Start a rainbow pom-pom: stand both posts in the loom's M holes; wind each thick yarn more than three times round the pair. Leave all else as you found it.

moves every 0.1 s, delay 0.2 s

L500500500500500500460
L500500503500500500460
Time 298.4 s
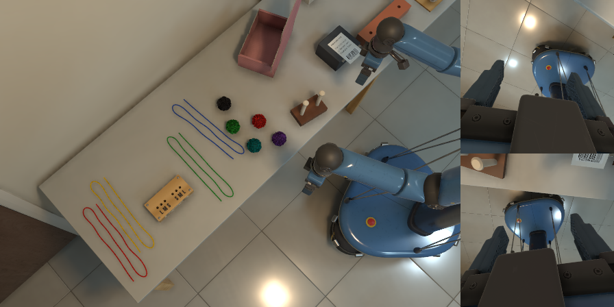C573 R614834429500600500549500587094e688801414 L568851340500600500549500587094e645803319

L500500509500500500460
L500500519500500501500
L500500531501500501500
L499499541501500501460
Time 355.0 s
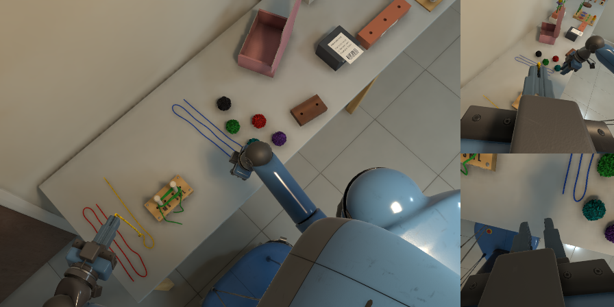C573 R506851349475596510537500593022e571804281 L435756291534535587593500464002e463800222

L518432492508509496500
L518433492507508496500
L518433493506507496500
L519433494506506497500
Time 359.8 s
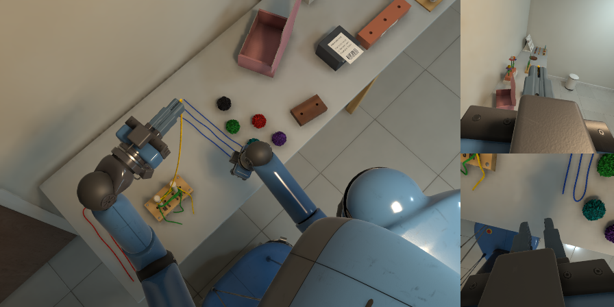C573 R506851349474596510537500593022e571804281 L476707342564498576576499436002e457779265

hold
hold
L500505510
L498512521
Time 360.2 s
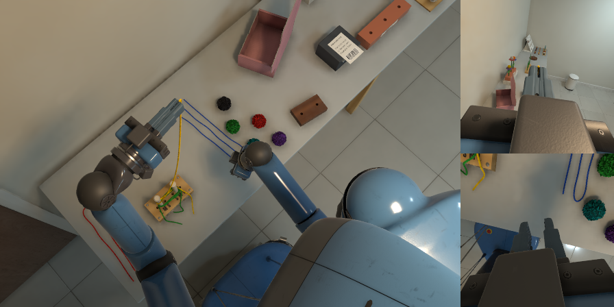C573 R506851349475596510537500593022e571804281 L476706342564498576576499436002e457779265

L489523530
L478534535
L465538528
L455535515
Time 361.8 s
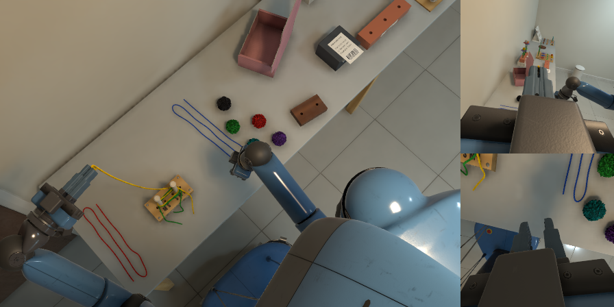C573 R505851349475596510537500593022e571804281 L427741314562500578578500438002e444787238

L550530503498500501500
L553516526498499501500
L550507540498498502500
L546503547498498502500
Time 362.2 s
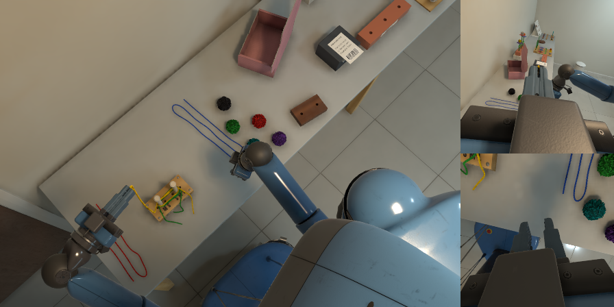C573 R506851348475596510537500593022e571804281 L446756311561502579579500439002e464799227

L542503551498498501500
L538506553498498501500
L525516555498497501500
L510526555498496502500
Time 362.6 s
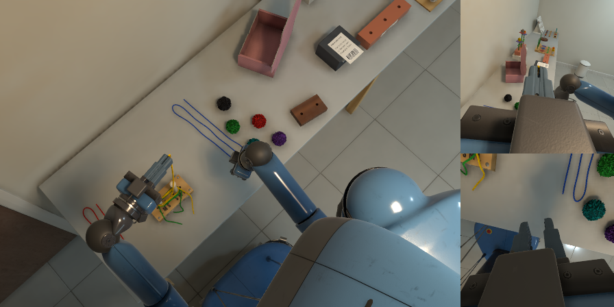C573 R506851349475596510537500593022e571804281 L466758332559506581581500441002e472800231

L491538548496495502500
L473545537495494503500
L457540518495494503500
L446530498496495503500
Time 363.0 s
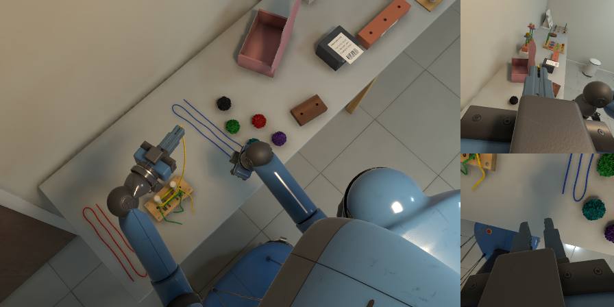C573 R506851349474596510537500593022e571804281 L468771353554511583584499446002e473798240

L445517476496496503500
L449507460495496502500
L453502453495496502500
L456503451496496502500
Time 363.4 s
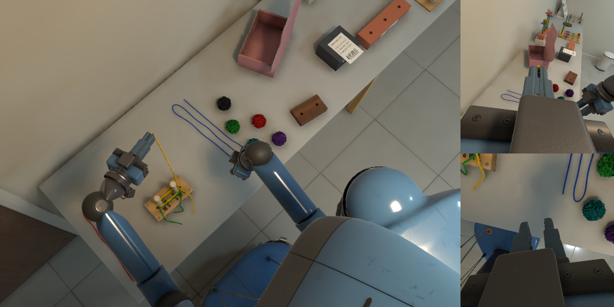C573 R505851349475596510537500593022e571804281 L445783349547519586588500452002e467796241

L462510449496496502500
L471519447496496502500
L491531450496496502500
L511541456495495502500
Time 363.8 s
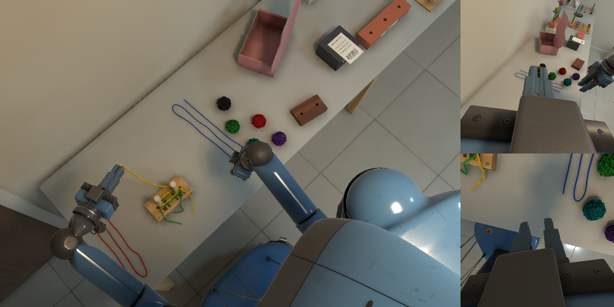C573 R506851349474596510537500593022e571804281 L427786327541526587591500457002e463797232

L526547464491494503500
L536547474489493504500
L546538492489493504500
L554526510491495503500
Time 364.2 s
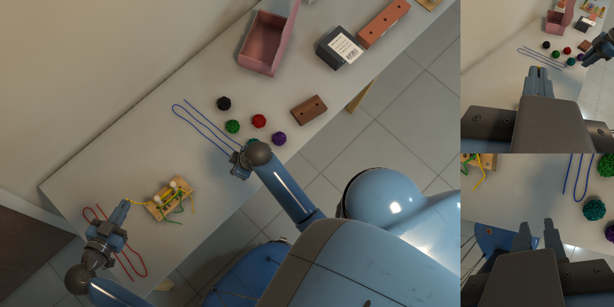C573 R505851349475596510537500593022e571804281 L432805309532537587594500466002e477803219

L554516527494496502500
L549509539496497501500
L543504548498498500500
L537504554498497500500
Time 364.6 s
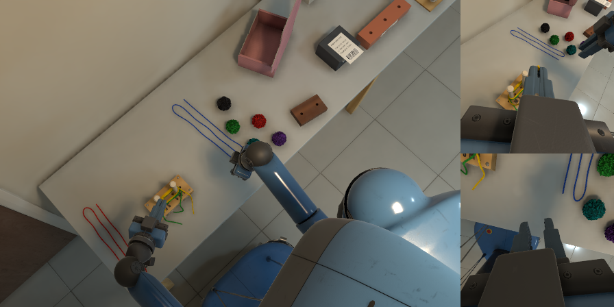C573 R506851349474596510537500593022e571804281 L456816315523549584596500473002e493804207

L529511557495496501500
L521520558492495501500
L507531555489493501500
L491540547487492502500
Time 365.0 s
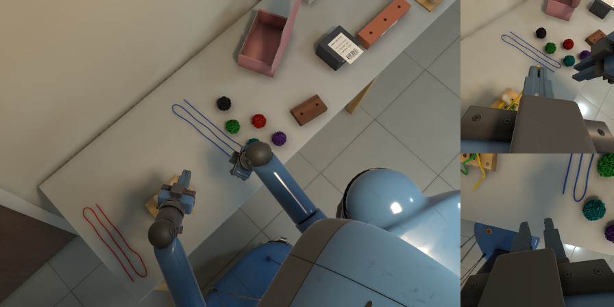C573 R505851349475596511537500593022e571804281 L471820339518554582598500478002e488804215

L470538527489493502500
L453530504492494501500
L446515480496496500500
L447502463498498500500
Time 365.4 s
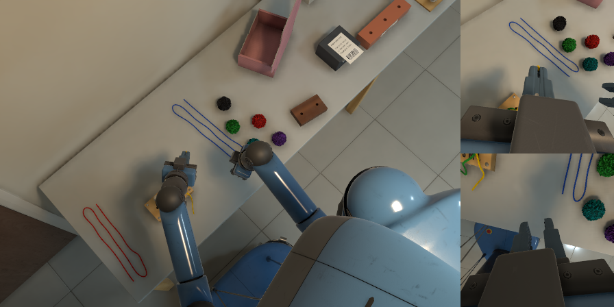C573 R506851349474596510537500593022e571804281 L464837355509567573599500488002e483801234

L450502454497498500500
L453509453495497500500
L456520455492495501500
L461531456489493501500
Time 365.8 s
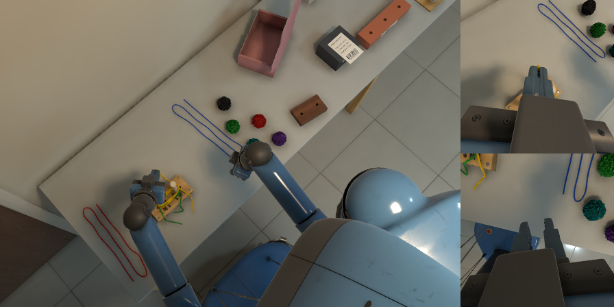C573 R505851348475596510537500593022e571804281 L440840338506571570600499492002e479801230

R500500501 L475539455490493500500
L493544454492494500500
L518540459494496500500
L541531470496497500500
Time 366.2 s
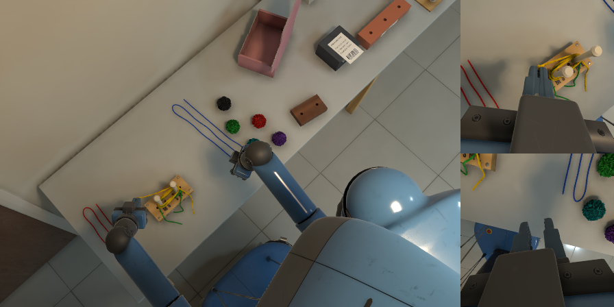C573 R505851349475596510537500593022e571804281 L427854318500580560600499502002e479802224

L551518494497498500500
L552509518497498500500
L542515531497498500500
L529527533497498499500
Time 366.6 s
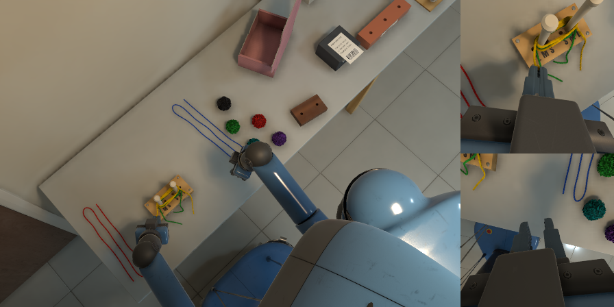C573 R506851348474596511537500593022e571804281 L444866310497583555600500506002e489804212

L516530522498499499500
L508525508
L503514500
hold
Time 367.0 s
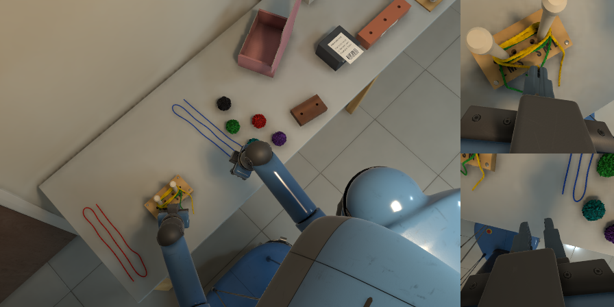C573 R505851349475596510537500593022e571804281 L456877321496586551600500508002e486804219

hold
L500500500
hold
hold
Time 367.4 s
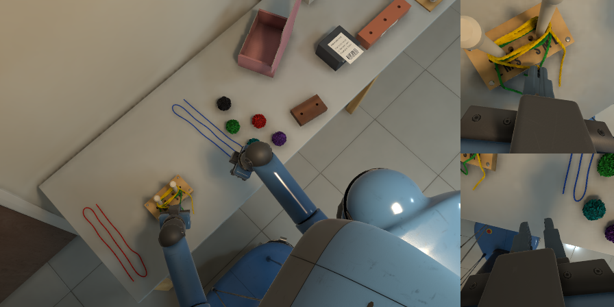C573 R506851348474596510537500593022e571804281 L456879321496585552600500508002e486803220

hold
hold
hold
hold
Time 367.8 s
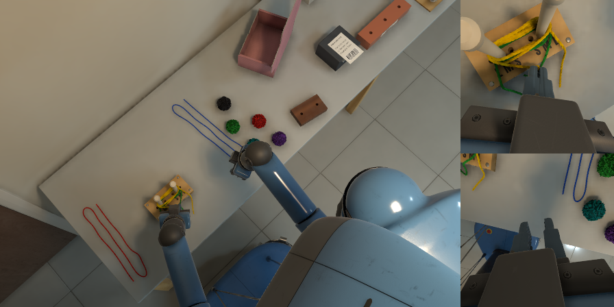C573 R505851349475596510537500593022e571804281 L456879321496585552600500508002e486803220

hold
hold
hold
hold
hold
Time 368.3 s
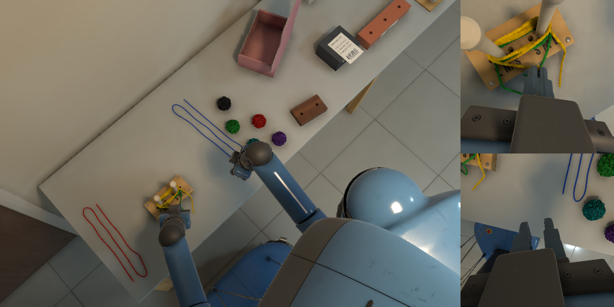C573 R506851349475596510537500593022e571804281 L456879321496585552600500508002e486803220

hold
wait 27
R500502502500501499495 L500500500500500500520
R499506506499503498500
R497513511498505497500
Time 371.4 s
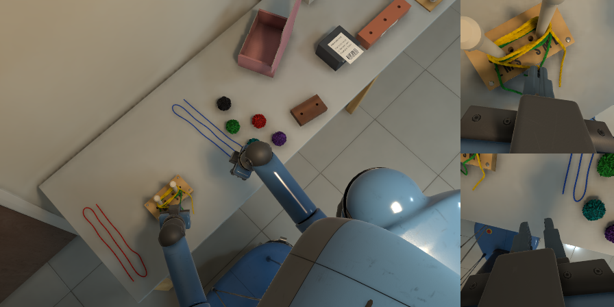C573 R506851349475596510537500593022e571804281 L456879321496585552600500508002e486803220

R496519516497506495500 L500499500
R494524522496508493500 L501495498
R493528526495510492500 L502489495
R493529526495511492500 L504480490
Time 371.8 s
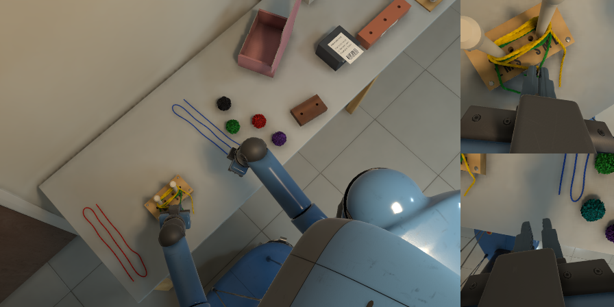C573 R505857353480598509543500590017e567804286 L456879321496585552600500508012e486804220

R493528525496511492500 L504472485
R494525522497510493500 L499468477499499500500
R495520517497508495500 L492468469497497499500
R497513511498505496500 L481475463494494498500
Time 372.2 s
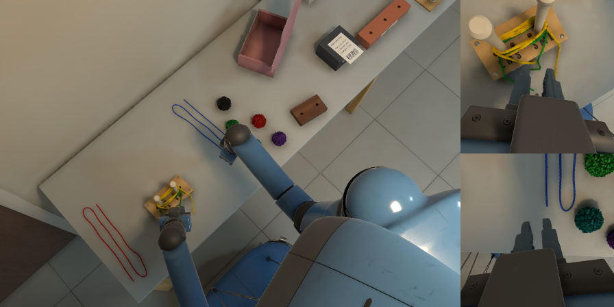C573 R501870365494600503557501582017e555802301 L458871317496585552600500508022e489804213

R499507507499503498500 L473483461493493498500
R499503503500501499500 L469487460492492499500
L468488459492492499500
L468488459492492498500
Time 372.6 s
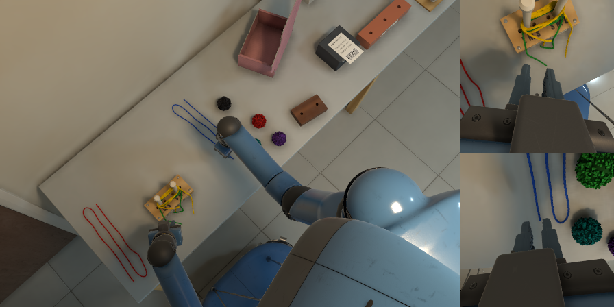C573 R500876371500600500564500577017e548799310 L450859301494589545599498516022e493804205

L469488460492492498500
L472489464492493499500
L477491469493494499500
L483494479495496499500
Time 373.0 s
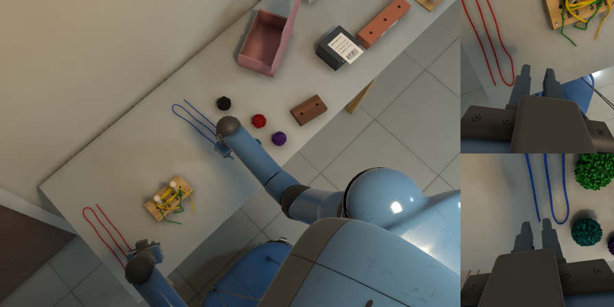C573 R500876371500600500564499576017e548799310 L436854284492594534596498528022e495804205

L490497487497497500500
L495498494
hold
L500500500
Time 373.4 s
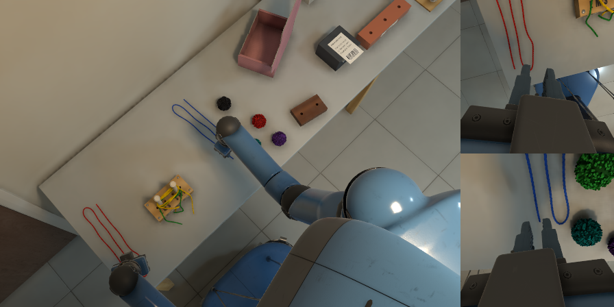C573 R500877371500600500564499577017e548799310 L429851273491596526594500534022e495804207

hold
hold
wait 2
L499500499
hold
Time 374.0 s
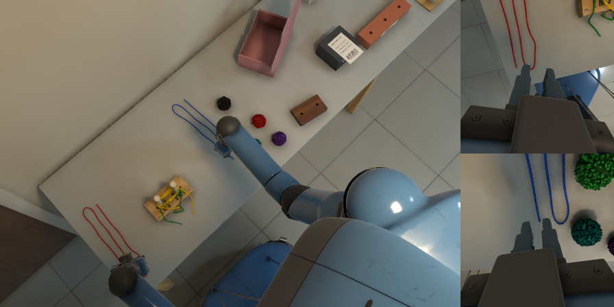C573 R500876371500600500564499577017e548799310 L428851273491596526594500534022e495804207

hold
hold
R501504500
R501509500
R501516500
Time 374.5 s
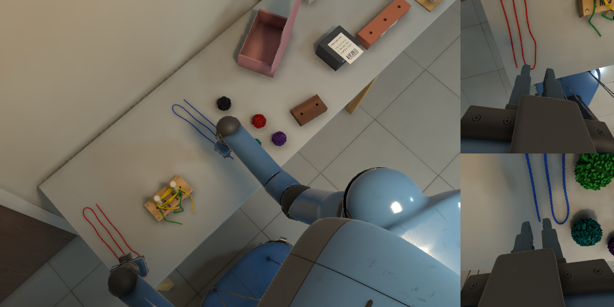C573 R500876371500600500564499577017e548799310 L428851273491596526594500534022e495804207

R501522500
R501521500
R500517500
R500513500
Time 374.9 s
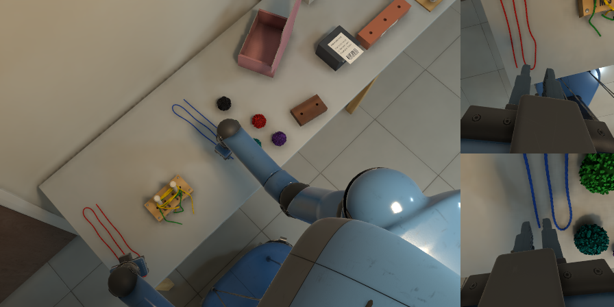C573 R500884371500600500564500577017e547798312 L428851273491596526594500534022e495804207

R500509499
R500504500
hold
hold
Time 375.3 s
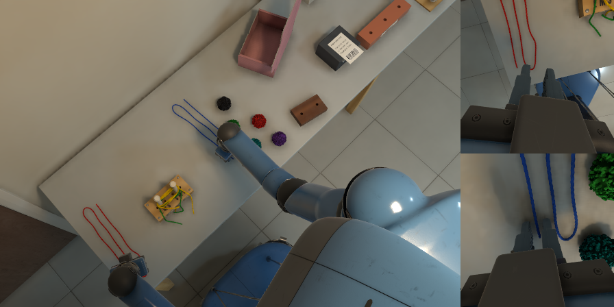C573 R500890371500600500564500576017e545797314 L428851273491596526594500534022e495804207

hold
R500500500500500500483
hold
hold
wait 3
